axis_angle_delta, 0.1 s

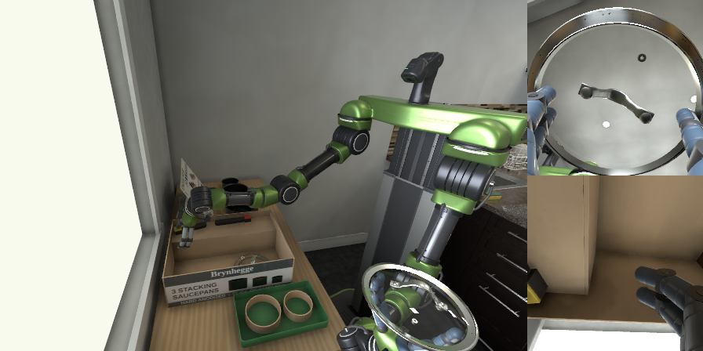R 829 -312 133, 34 -1 -94, 2 100 -1, 106, tips 0 -95 134, 12 28 146, -12 28 147. L 514 370 365, 0 0 100, -17 99 0, 122, tips 0 72 147, 12 -67 149, -12 -68 149. Base. Camera 923 515 768, -44 -80 -40, -88 47 3

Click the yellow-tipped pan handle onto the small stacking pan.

right position: 0.0 -0.3 1.6; rotation: 0.63 0.35 -0.69 0.7; gripper: 10.3; thumb: 0.0 0.2 0.2; index: 0.0 0.0 0.0; middle: 0.0 0.0 0.0
left position: 0.0 0.0 0.1; rotation: 0.90 0.43 0.02 0.1; gripper: 12.6; thumb: 0.0 2.7 -1.6; index: 0.0 -2.3 -1.1; middle: 0.0 -2.3 -1.1
base: 0.0 0.0 0.0
